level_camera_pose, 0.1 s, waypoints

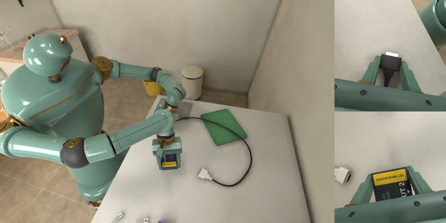R -34 652 327, 4 93 -36, -100 2 -5, 65. L -80 702 560, -43 85 -29, -57 -1 82, 39. Camera 718, -5 72 70, 100 7 0
R492663332504593464400502495065 L480676390457585471443499582039

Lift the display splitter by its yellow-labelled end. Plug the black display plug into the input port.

R490663333504593464400502495055 L480675390457586471443500582029
